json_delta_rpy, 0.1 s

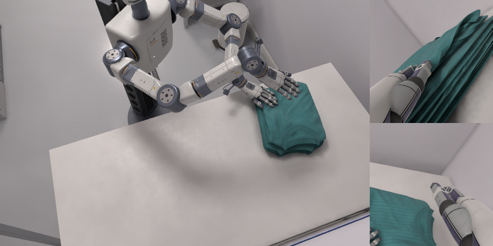R 693 18 339, 0 14 -99, 95 30 4, 29, tips 56 104 74, 27 143 96, 4 154 102, -18 145 97, -40 123 85. L 647 117 19, 45 1 -89, -89 -4 -45, 27, tips 55 -104 74, 27 -140 101, 5 -150 105, -18 -142 101, -40 -121 87. Base. Camera 810 -722 1333, -29 37 -89, 83 56 -4

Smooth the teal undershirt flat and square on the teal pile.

{"left": {"position": {"x": -1.7, "y": 2.5, "z": 7.2}, "rotation": {"roll": 0.2, "pitch": 1.1, "yaw": -1.0}, "grip": 0.25, "middle": {"middle_x": -0.9, "middle_y": -1.3, "middle_z": -1.3}, "ring": {"ring_x": 0.1, "ring_y": 2.3, "ring_z": 3.2}, "little": {"little_x": 0.8, "little_y": 1.7, "little_z": 2.7}}}
